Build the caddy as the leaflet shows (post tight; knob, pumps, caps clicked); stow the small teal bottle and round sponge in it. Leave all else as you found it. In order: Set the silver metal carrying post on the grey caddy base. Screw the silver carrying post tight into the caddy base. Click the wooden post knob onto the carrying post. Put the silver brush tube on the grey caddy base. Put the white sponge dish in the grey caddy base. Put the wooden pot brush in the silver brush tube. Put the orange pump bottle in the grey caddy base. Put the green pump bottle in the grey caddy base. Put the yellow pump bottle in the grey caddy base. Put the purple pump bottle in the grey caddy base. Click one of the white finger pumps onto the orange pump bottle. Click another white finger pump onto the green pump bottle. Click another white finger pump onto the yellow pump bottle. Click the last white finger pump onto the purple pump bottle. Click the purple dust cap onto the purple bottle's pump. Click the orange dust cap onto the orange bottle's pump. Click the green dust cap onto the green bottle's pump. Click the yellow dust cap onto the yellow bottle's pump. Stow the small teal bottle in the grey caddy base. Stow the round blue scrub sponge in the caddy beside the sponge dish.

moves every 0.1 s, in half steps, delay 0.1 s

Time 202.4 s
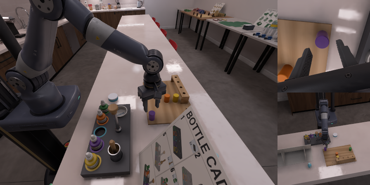C539 R508609354500600499409500458049e437503363

R500512500500500500500
hold
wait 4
R496496499
hold
hold
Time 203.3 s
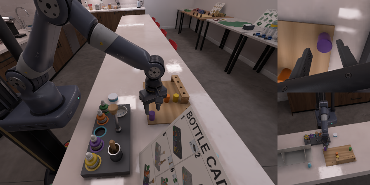C539 R509612354500600500409500458049e440506363

hold
R498514500
R498530498
R496538499
R496534499
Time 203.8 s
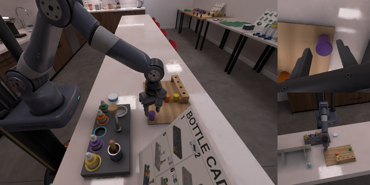C539 R509616353500600500409500458049e441508363

R498524500
hold
R498502500
R498500500500500500460
R498498498500500500460
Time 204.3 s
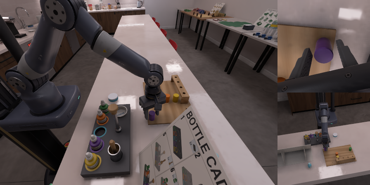C539 R508621354500600500409500458049e443510362

R498498498500500500460
R498498498500500500461
hold
hold
R498494500
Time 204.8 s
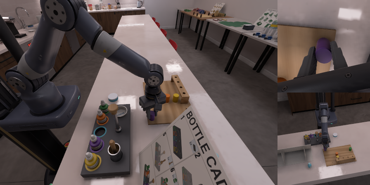C539 R508621353499600500409499458027e443510362

R498474500
R497448494
R490428477
R478422457
R466442435
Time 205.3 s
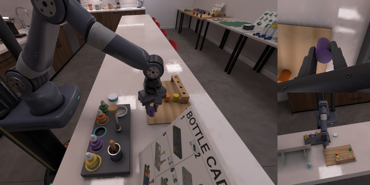C539 R507609350500600500409500458027e439505362

R457464420
R448474416
R438474418500500500500
R430476427
R422476437
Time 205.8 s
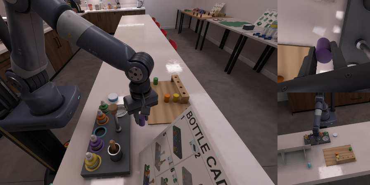C539 R494600329500600500409500458027e428497353

R415474446
R409474455
R405476468
R402476477
R400478485
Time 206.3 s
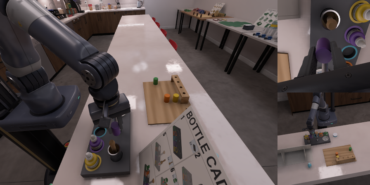C539 R470594317500600500409500458027e411488351

R401482493
R423500500
R449518501
R476518500
R492506499
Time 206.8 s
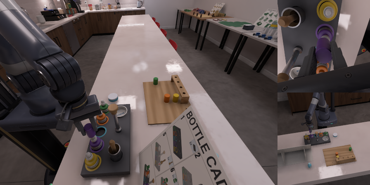C539 R450593316500600500409500458027e397482354

hold
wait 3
R502500500
hold
hold
hold
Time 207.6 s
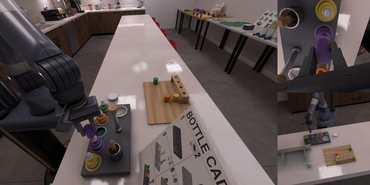C539 R450594316500600500409500458027e397482354

R497504507
R496508511
R496514509
R499520504
R498530500
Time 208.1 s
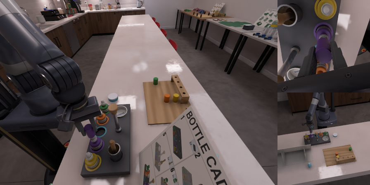C539 R449596317500600500409500458027e398482354

R498536500
R500532500
R500526500
R498522500
R498520500
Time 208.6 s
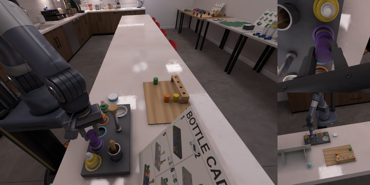C539 R450605317500600500409500458029e403484351

R500516500
R500514500
R498512500
R498514500
R498514502
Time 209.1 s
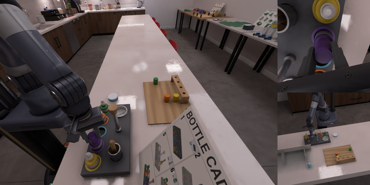C539 R449607317500600500409500458030e405485349

hold
R498508502
R498504502
R498496502
R500490502
R500490502
hold
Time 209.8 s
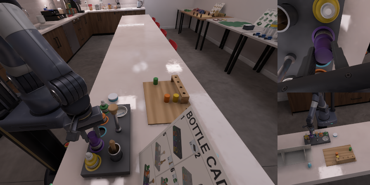C539 R450606317500600499409499458030e404485350

R498498500
hold
hold
hold
R498504502
R498510502
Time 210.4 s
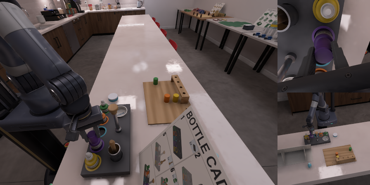C539 R449606317500600500409500458030e404485350

hold
R500502502502500500511
hold
R500500500
hold
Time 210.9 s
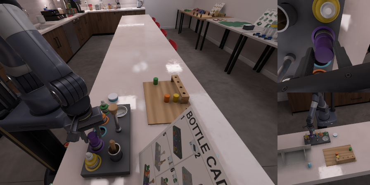C539 R449607317500600500409500458041e405485349

R500494500
R500472500
R504450499500500500508
R526442499500498500500
R555450500500494500500
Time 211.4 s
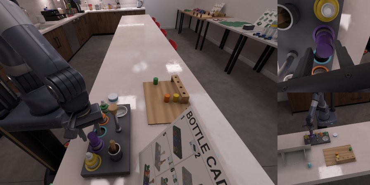C539 R450602317500600500409500458043e401484352

R582472506500490500500
R602492512500488500500
R608500525500486500500
R604502536500484500500
R598500549500484500500
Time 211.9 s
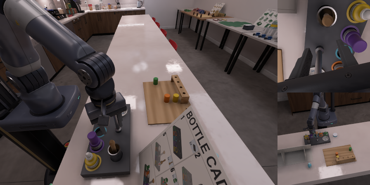C539 R472595320499600500414499450049e412488352

R594500558500486498500
R588500570502484498500
R580500575502484498500
R573500580500484498500
R570500585500486500500
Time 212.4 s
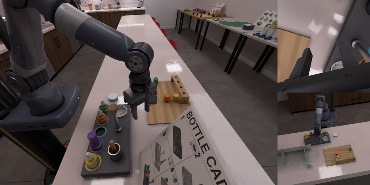C539 R498595337500600500422500437049e427496357

R567500590500486500500
R563500590502484498500
R561498591502484498500
R563500592500484500500
R563506590500486500500
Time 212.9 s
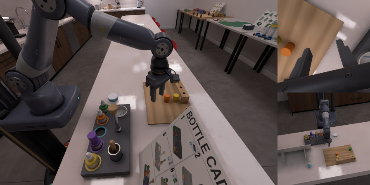C539 R516595361500600500432500427049e438504367

R560514587502486498500
R550538572502488498500
R539562558500490500500
R525572536500494500500
R511566516
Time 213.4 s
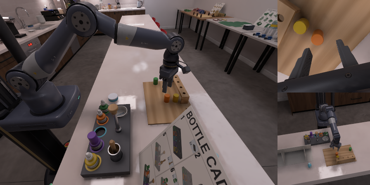C539 R531603383499600499441499419049e451520377

R501540504
R498512498
hold
hold
hold
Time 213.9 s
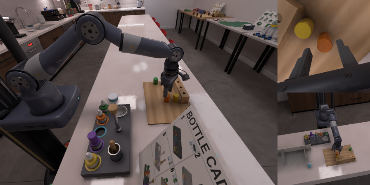C539 R533612385500600500442499418049e454525378

hold
hold
R498496498
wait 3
R497514496
R497530494
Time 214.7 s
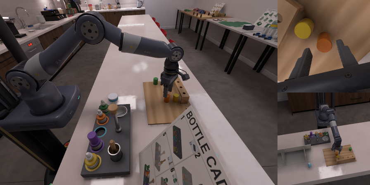C539 R533612385500600500442500418049e454525378

R497536496
R498532498
R498522498
R498510498
hold
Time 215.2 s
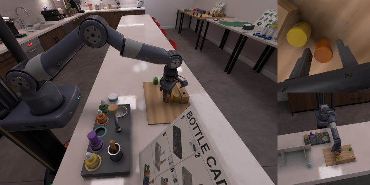C539 R533620384500600500442500419049e455529378

hold
R498498498500498500460
R498498498500498500460
R498498500500500500460
R498498500502500500460
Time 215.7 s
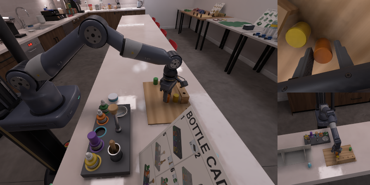C539 R532621384500600500443499418036e455529378

hold
hold
R498494498
R495474497
R486454492
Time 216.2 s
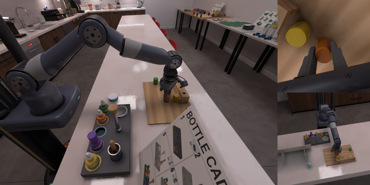C539 R532620384499600500443500418027e455528378

R456450481
R425458469
R410464463
R408470462
R405472460
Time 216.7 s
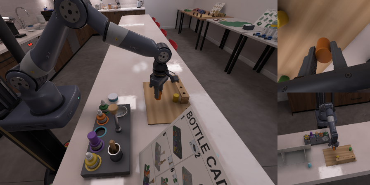C539 R516609377500600501443501418027e445511375

R405472460
R407472460
R408472462
R408472462
R406472462
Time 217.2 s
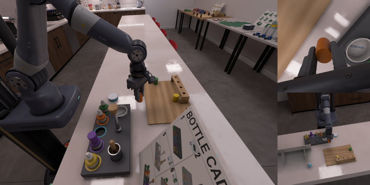C539 R491602367500600501443501418027e426494370

R405474460
R407474460
R408474462
R408472462
R407472460
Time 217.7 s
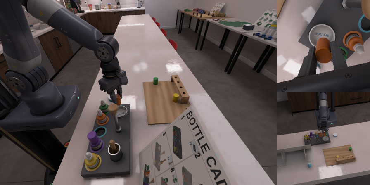C539 R466595357500600501443501418027e405483366

R412478463
R430498470
R454516480
R477516488
hold
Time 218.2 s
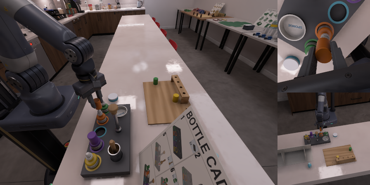C539 R448594349500600501443500418027e389479366

hold
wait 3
R500500502
hold
R500502500
hold
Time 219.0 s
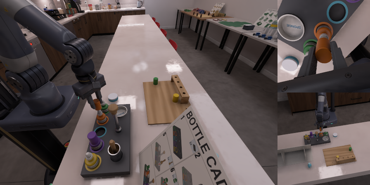C539 R448594349500600500443500418027e389479366

hold
R498502500
R498506500
R498514498
R500522498
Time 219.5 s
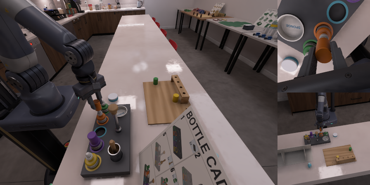C539 R448596349500600500443500418027e390479366

R500526500
R498526500
R498526500
R500526500
R500522500
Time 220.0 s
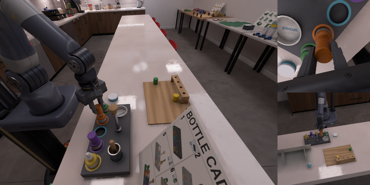C539 R448603349500600500443500418029e395480364

R500518498
R500516498
R500514500
R498510500
R498512500
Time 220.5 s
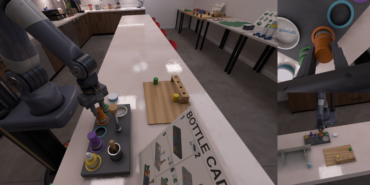C539 R448607349500600500443500418030e400481363

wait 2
R498506500
R498500500
R498494500
R498488500
hold
